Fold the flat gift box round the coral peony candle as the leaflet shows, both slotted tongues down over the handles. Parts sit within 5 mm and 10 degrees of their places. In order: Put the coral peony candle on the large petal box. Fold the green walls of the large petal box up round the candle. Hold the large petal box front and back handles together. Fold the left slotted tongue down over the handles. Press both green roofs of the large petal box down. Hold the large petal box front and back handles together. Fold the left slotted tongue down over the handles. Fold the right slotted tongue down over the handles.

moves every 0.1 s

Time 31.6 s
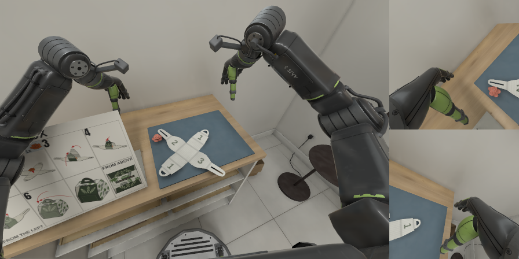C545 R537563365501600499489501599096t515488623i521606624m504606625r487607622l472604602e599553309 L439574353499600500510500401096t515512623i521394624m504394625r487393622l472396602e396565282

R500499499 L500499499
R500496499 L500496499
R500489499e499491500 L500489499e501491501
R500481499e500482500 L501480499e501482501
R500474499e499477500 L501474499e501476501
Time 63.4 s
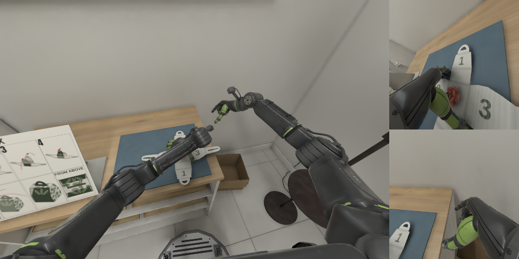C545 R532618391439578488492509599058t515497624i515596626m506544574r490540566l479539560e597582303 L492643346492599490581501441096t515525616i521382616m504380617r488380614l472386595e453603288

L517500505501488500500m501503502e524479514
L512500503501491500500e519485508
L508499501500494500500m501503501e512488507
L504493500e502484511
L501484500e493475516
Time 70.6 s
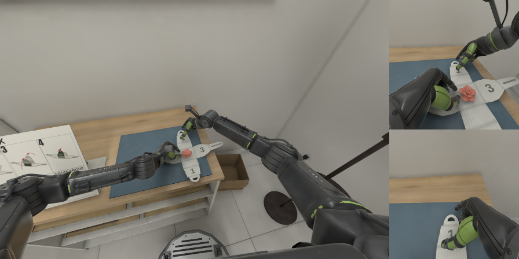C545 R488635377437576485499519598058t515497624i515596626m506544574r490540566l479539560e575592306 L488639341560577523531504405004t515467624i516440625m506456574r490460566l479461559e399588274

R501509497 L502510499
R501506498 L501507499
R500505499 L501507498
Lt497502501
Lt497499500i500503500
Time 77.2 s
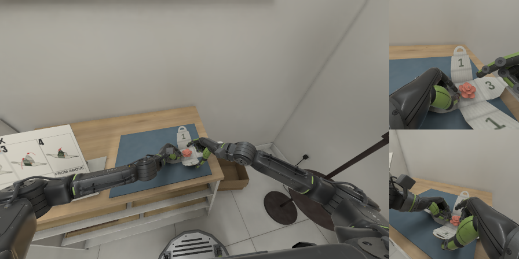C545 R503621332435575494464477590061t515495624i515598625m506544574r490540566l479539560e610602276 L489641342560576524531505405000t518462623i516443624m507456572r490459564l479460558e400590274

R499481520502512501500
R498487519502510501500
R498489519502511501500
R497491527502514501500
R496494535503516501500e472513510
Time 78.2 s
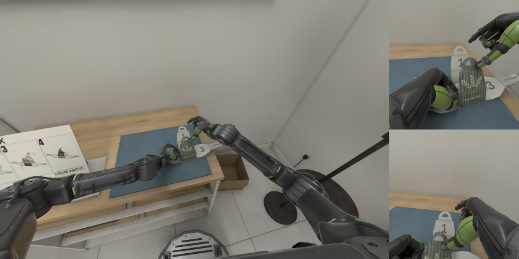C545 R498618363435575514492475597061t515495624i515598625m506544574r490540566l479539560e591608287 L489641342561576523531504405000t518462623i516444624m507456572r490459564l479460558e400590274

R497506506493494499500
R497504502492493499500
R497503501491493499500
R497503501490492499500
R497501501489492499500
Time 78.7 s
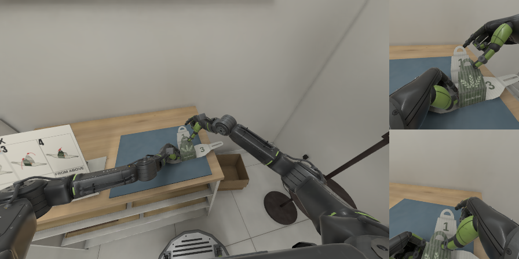C545 R496621364436577493479491597061t515495624i515598625m506544574r490540566l479539560e590600295 L489641342561576523531505405000t518462623i516444624m507456572r490459564l479460558e400590274

R498499500493495499500t499501501
R499499499498498500500
hold
hold
R502497492499499500500t500498499i500493500
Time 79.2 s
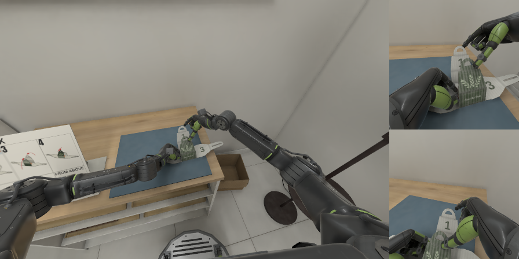C545 R496621364437576486474497597061t515495625i515598625m506544574r490540566l479539560e589598297 L489641342561576524531505405000t518462623i516444624m507456572r490459564l479460558e400590274

R503495485499498501500i500487500
R504495483499499502500i500487500
R504496483498499502500t500499500i500487500
R504496485498499502500i500487500
R504497486498499502500i500488500
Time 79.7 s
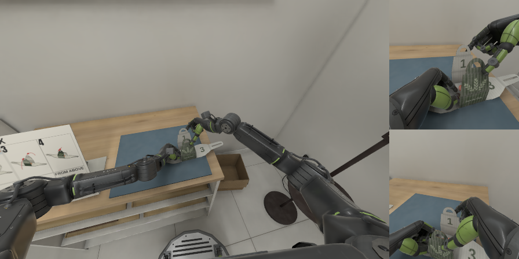C545 R498619356435574482472499596054t515493624i515579625m506544574r490540566l479539560e595599294 L489641342561576524531505405000t518462623i516443624m507456572r490459564l479460558e400590274

R503498487499500503500t501513501i501493499m500500499r500500499l500500499
R503499488499500503500t501525501i502486497m500500497r500500497l500500497
R503499488498500503500t500509500i500498500m500499500r500500501l500499500e509500493
R504499489498501504500t500506499m500500501r500500501e509500493
R503500491499501504500t499506499l500500502
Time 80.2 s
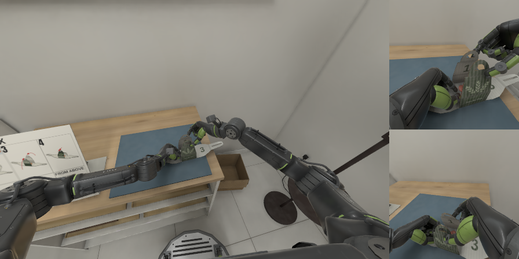C545 R499618350431570480473501596033t515508625i516570625m506543574r490540566l479539559e599600289 L489641342561576524531505405000t518462623i516444624m507456572r490459564l479460558e400590274

R502500493499501504500
R501500496498501504500t500512500
R501500497498502504500t501508499i501491499m500500499r500500499l500500499
R501500498498502504500t501516497i502482496m500500497r500500497l501500497
R500500498499501504500t502523494i503475492
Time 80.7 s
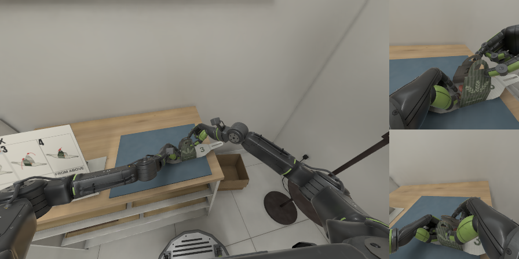C545 R500619348425564480476502597015t516523624i516563624m506544573r490540565l479539559e601602286 L489641342561576524531505405000t518462623i516443624m507456572r490459564l479460558e400590274

Rt501517496i501486495m500500497r500500497l501501497
R500499499500500501500t500505499i500494499m500500497r500500497l501500497
Rt499496502i499500502m500500497l500500498
Rt500494502i500501502m500500497r500500497l500500498
Rm500500497r500500497l500500498
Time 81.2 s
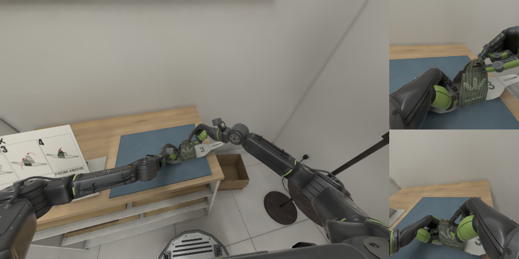C545 R500618348424562480476502597003t515531623i517554623m506544568r490540561l479540555e601602285 L489641342560576524531505405000t518462623i516443624m507456572r490459564l479460558e400590274

Rt500499501i500500501m500500497r500501498l500501498
Rt500500501m500500499r500502500l500501500
Rt499500500i499501501m500500501l500500501
Rt500506499i500495499m500500503r500501502l500500502
Rt501514495i502487495m500500502
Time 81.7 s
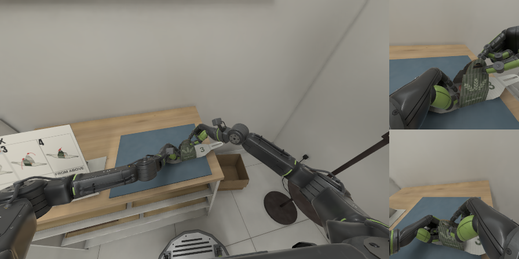C545 R500619348424562480476502597003t515531624i517554624m506544568r490542560l478540554e601602285 L489641342560576524531505405000t518462623i516443624m507456572r490459564l479460558e400590274

R500500500t502522492i504479490m500500499r499500499l500501499
Rm500500497r499500497l500501498
R500498500t502517494i503484493
Rm500500497r500501498l500501498
Rt502519493i503483492m500501498r500501498
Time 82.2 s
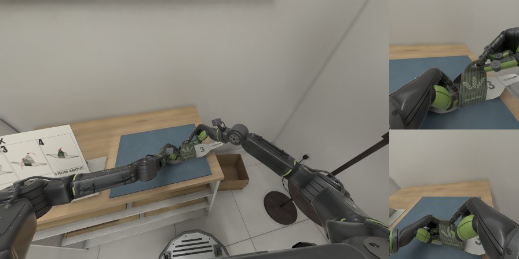C545 R500619348424562480476502597000t515536622i517548623m506544564r490542557l478542552e601602285 L489641342560576524531505405000t518462623i516443624m507456572r490459564l479460558e400590274

Rt502513496i502489495m500501498l500500498
R500499499t501506499i501495499r500501498
Rr500501499
hold
Rt501510497i501492497
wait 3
R499500499
hold
hold
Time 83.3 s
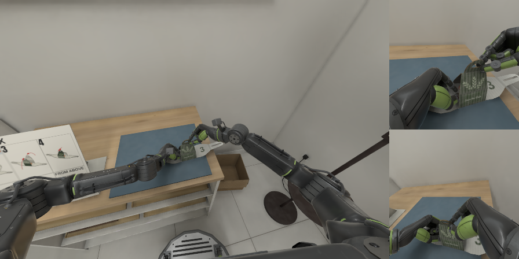C545 R500619348424562480476502597000t516535623i517548624m506545563r490543556l478541551e601602285 L489641342560576524531505405000t518462623i516443624m507456572r490459564l479460558e400590274

R499501499t502513496i502488495
R499503500t502516495i502485494
Rt502518493i503483492
R498504499t502521492i503482491 L499502499
R498505499t502524490i502479488 L499497499
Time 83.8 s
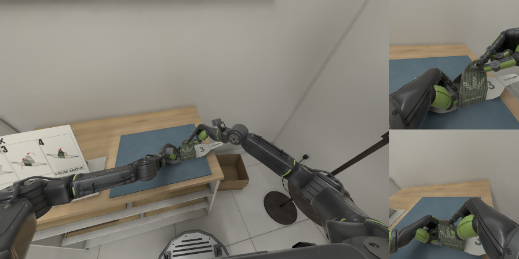C545 R500619348424561480476501597000t516535624i518547624m506545563r490543556l478541551e601603286 L488641342560576523531504405000t517463623i516443625m507456572r490459564l479460558e400590275

R498506499i503480489 L499492499
Rt502523491 L499492499t498504501i500497500m500500502r500500502l500500501
Li500498500
hold
hold
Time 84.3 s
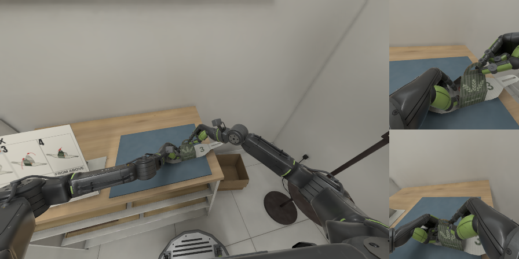C545 R500620348423561480476501597000t517535624i518546624m506545563r490543556l478541551e601603286 L488639342560577523531504405004t515467624i516440625m507456574r490459566l478460559e399589275

L500499500
R499499499500500500500
L499499499
hold
hold
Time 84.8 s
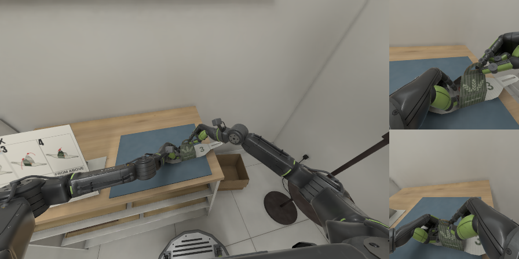C545 R500619348423561480476502597000t516535624i518547624m506545563r490543556l478541551e601603285 L488639341560577523531504405004t515467624i516439625m507456574r490459566l479460559e399589274

hold
hold
R500502499 L490493497501499499500t500503500i499497500
R500503499 L479488494502498499500t500517500i499485500
R500504499 L466487490504496499500i499484500
